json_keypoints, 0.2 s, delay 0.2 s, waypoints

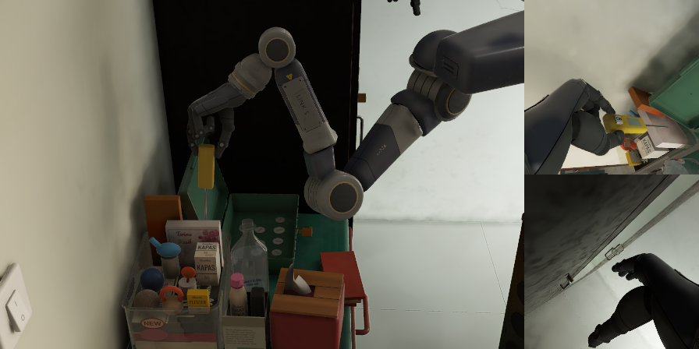R 459 77 428, 0 0 -100, 100 0 0, 96, tips 15 -12 123, 21 106 124, 4 106 125, -13 107 122, -28 104 102. L 136 682 325, -22 22 -95, -43 -90 -10, 14, tips 15 -28 124, 15 -68 125, 7 -44 64, -10 -42 57, -21 -41 51. Camera -1004 970 984, 81 -28 -52, -35 -94 -4
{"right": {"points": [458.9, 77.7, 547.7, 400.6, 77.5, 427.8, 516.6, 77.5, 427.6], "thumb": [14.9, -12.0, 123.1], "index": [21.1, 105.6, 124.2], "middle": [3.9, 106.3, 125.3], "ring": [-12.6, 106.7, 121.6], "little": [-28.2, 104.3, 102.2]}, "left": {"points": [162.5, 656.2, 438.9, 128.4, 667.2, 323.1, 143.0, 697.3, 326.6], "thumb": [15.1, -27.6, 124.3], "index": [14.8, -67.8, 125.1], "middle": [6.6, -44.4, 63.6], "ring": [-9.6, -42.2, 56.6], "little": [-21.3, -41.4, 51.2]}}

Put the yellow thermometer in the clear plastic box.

{"right": {"points": [459.0, 77.3, 547.8, 400.8, 77.1, 427.9, 516.8, 77.2, 427.8]}, "left": {"points": [158.7, 658.2, 370.2, 131.3, 673.3, 253.9, 140.0, 691.2, 255.9], "thumb": [15.4, -37.4, 121.6], "index": [16.1, -58.4, 123.1], "middle": [6.6, -44.4, 63.5], "ring": [-9.8, -42.1, 57.1], "little": [-20.6, -41.0, 51.8]}}
